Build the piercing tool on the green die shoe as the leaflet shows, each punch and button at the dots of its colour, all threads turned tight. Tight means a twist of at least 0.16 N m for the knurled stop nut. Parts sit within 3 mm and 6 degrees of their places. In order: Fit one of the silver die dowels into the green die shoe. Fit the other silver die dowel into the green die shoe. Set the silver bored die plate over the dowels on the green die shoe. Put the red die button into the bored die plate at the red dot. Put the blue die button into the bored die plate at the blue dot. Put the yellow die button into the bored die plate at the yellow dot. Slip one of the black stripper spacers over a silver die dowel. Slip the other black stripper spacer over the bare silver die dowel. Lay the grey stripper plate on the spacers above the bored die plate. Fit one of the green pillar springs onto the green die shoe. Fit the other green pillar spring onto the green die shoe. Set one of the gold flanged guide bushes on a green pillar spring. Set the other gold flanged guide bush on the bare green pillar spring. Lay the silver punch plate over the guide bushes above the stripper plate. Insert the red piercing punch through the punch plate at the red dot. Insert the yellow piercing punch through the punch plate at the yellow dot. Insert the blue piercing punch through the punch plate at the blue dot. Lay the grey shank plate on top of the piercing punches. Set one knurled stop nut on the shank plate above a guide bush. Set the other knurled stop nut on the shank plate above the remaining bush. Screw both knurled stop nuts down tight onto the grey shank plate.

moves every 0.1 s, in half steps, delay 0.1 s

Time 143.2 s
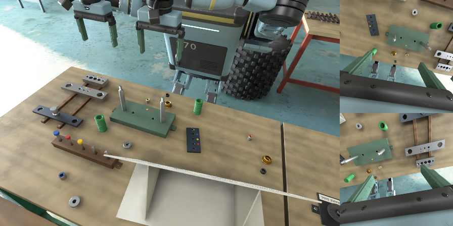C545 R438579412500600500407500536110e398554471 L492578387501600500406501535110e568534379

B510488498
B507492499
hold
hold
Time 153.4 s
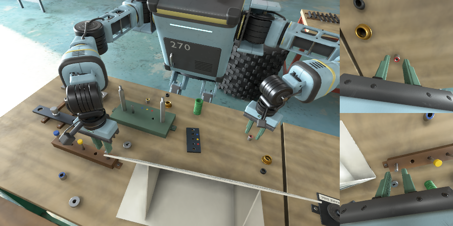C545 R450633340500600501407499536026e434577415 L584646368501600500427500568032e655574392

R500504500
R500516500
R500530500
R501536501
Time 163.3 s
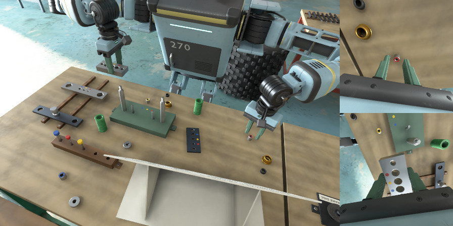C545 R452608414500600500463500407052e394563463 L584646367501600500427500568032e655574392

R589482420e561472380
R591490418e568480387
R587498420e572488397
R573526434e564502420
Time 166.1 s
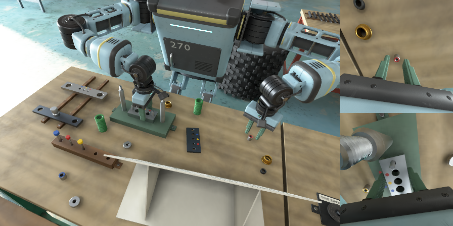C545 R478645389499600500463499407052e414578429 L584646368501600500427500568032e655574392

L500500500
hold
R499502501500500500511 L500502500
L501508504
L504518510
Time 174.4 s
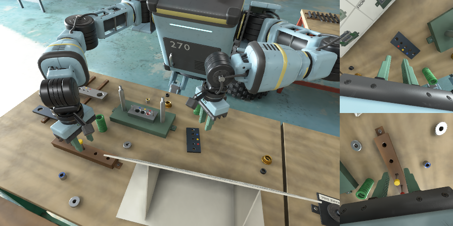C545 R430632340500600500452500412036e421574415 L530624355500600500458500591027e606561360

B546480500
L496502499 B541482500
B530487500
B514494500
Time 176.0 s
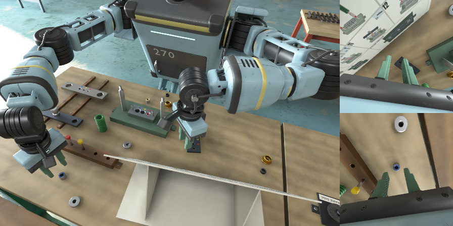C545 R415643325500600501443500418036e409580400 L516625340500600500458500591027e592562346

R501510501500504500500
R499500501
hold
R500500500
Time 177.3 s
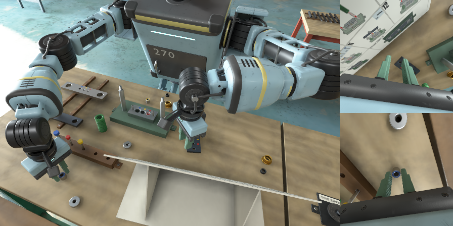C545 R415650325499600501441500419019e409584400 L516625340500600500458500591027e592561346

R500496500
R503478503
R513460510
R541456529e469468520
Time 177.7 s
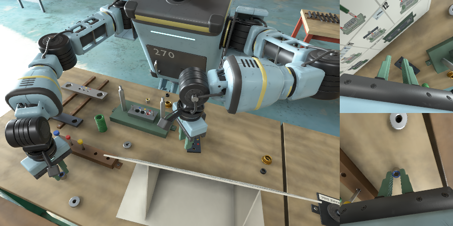C545 R417645326499600501441500419019e408581401 L516625340500600500458500591027e592561346

R571464553e462470525
R587474565e468478522
R593484568e478486517
R592488572e483488514
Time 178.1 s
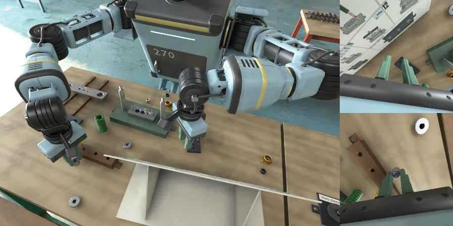C545 R431640336499600500441499419019e401576406 L516625340500600500458500591027e592562346

R587488577e487488510
R582488585e487490510
R575488592e490492510
R565486597e489490511
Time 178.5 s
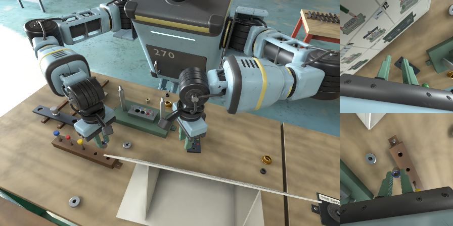C545 R452637355499600500441499419019e398574409 L516625340500600500458500591027e592561346

R558488601e489490511
R548492608e489494511
R541488607e489492511
R538490607e493494507
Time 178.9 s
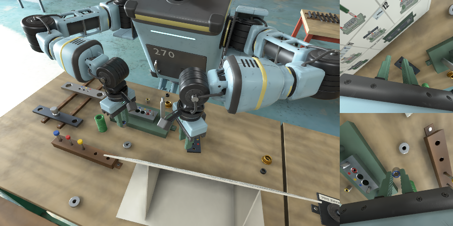C545 R463635377499600500441499419019e395572411 L516625340500600500458500591027e592561346

R534492600e499496501
R525504572
R516514544
R507512518
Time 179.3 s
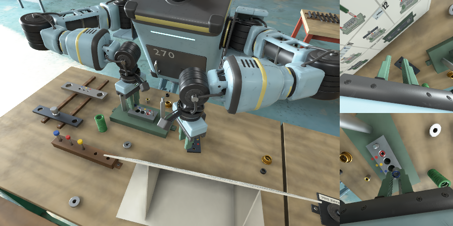C545 R469635393499600500441499419019e395572411 L516625340500600500458500591027e592562346

R503506506
hold
hold
R503506497
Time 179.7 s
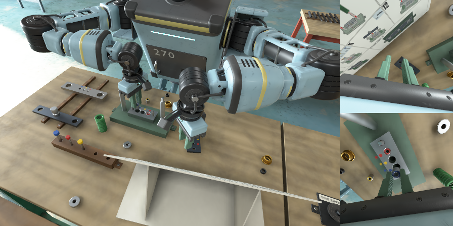C545 R469636393499600500441499419019e395573411 L516625340500600500458500591027e592562346

R506510494
R504512496
R501512499
R500512500
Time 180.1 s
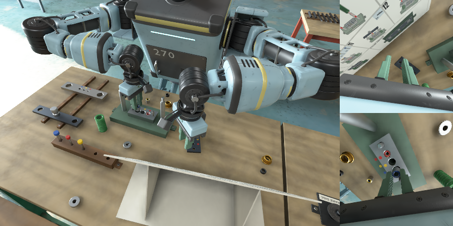C545 R470638393499600500441499419019e396574410 L516625340500600500458500591027e592562346

R500514500
R500518500
R501520501
R500514500
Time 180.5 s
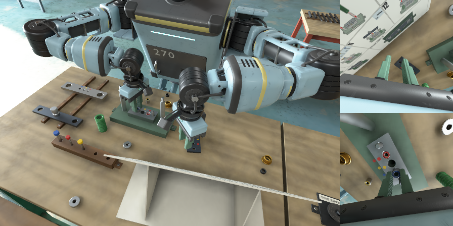C545 R469642393498600500441499419019e396577410 L516625340500600500458500591027e592562346

hold
hold
hold
R501500499500500500513 L517496491500500500508
L538492481500502500500
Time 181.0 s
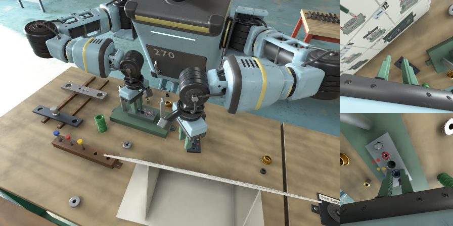C545 R469643393499600500441499419021e396577410 L517625340501600500458500591030e593562346

L563488469500504500500
R499496501 L581486459500506500500
R487482507 L591484452500506500500e575498531
R476466510 L594482452500506500500e573498534
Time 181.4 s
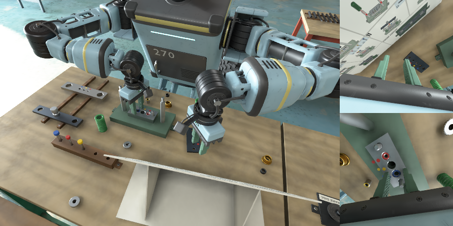C545 R469642393499600500441499419032e395576411 L531622333500600501461500592035e608562351

R472464512 L593480453500506500500e567504534
R475470514501500501503 L594480452499506499500e560506533
R485482507 L594476452499506499500e550504535
L593476453500506500500e546504533
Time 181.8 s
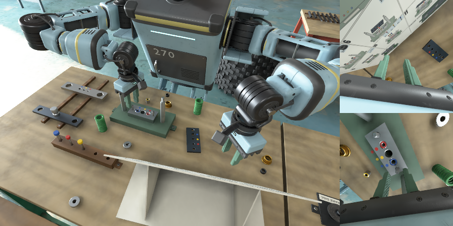C545 R464635396498600500441499419035e391572416 L551618322500600500466500594035e621563359

R500500500500500500500 L588478455500506500500e536500529
R500498500 L584480456499506499500
L558496470
L532510481500502500500
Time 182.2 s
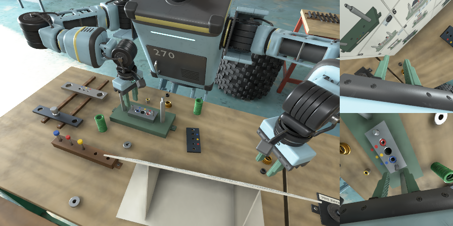C545 R464635396498600500441499419035e391572416 L570614312500600500470500595035e627564364

L513514493
hold
L500500500
hold
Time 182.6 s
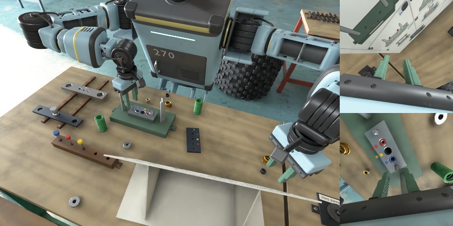C545 R464635396498600500441499419035e391572416 L572615311500600500470500596035e628565364

B499500500
B490502500
R500500500 B476506500
B461509500
B452510500
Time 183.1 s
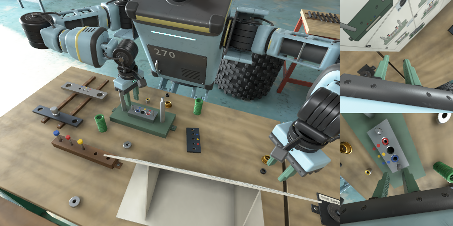C545 R467635400499600501441500419035e396572424 L575616316500600501470499596035e633565372

B452510500
B461509500
B476505500
L496504493501500499500
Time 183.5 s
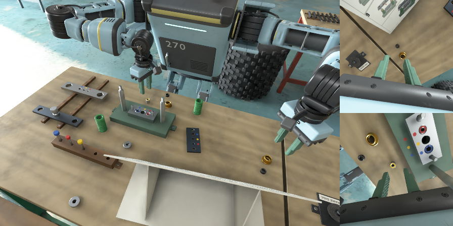C545 R478634418498600500441499419035e405572438 L587615334500600500470500596035e643565387

hold
hold
hold
L504498504
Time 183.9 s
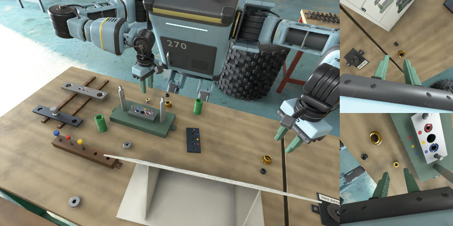C545 R478635417498600500441499419035e405572438 L586616333501600501470500596035e642565386

hold
hold
hold
hold
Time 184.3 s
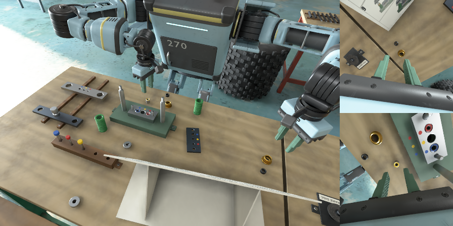C545 R478635418498600500441499419035e405572438 L586615333500600500470500596035e642565387

hold
R500518500 L500522500
R500538500 L499546499
R500552500 L500576497
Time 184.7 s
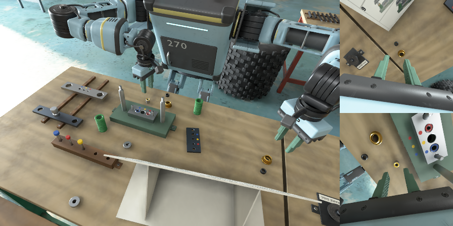C545 R478637418498600500441499419035e405575438 L586619334500600501470500596035e642566386

R500554500 L499596496
R501550501 L500606497
R501538501 L500600497e493526493
R500522500 L500578497e493516493
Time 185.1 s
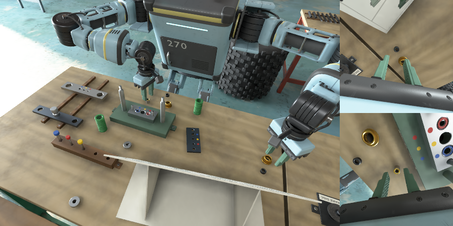C545 R478648418498600500441499419035e406581438 L586639333501600501470499596035e641573385

R500508500499500499475 L499554499
L500528500
hold
hold
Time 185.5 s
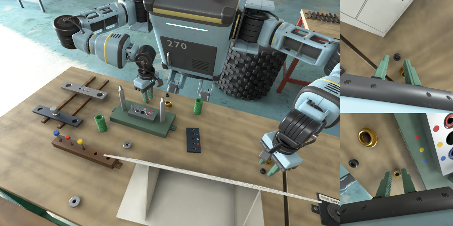C545 R478650418499600500441499419017e406582438 L586649333500600500471500596035e640574384

hold
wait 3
R499496499
R498480490
R497458475
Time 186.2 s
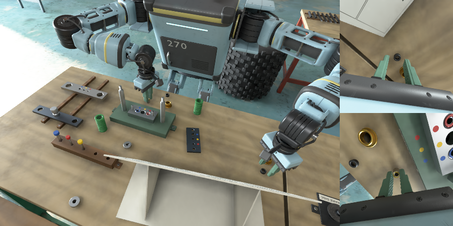C545 R478650418499600500441499419017e406581438 L586649333500600500471500596035e640574384

R495436451501500501500e507454490
R492428428e515448484
R493444407
R492470400
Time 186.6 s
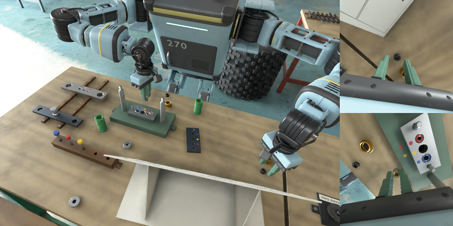C545 R477636406498600500441499419017e408572435 L586649333500600500470500596035e640574384

R493498421
R497514452
R498516479
hold
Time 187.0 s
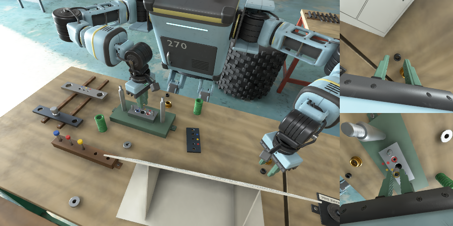C545 R475636391499600501441500419017e411573432 L586649333500600500471500596035e640574384

hold
hold
R500502500
R500506500
R500510500
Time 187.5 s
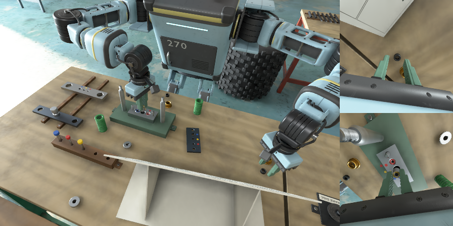C545 R475636391498600501441499419017e411574432 L586649333500600500471500596035e640574384

R501512499
R500514500
R500514500
R500518500
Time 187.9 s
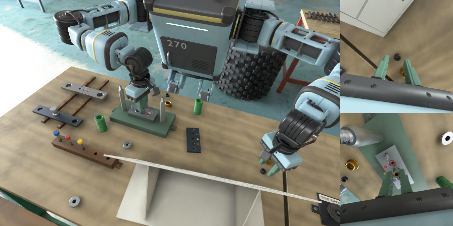C545 R475640391498600501441499419017e412576431 L586649333500600500471500596035e640574384

R500520500
R501514501
hold
hold
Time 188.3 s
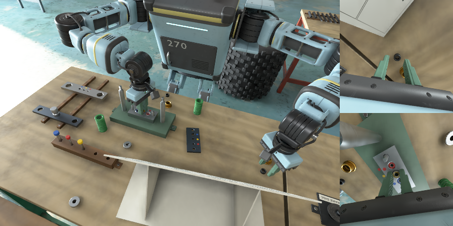C545 R475642391498600500441499419017e412577431 L586649333500600500471500596035e640574384

R500500500500500500513
hold
hold
hold
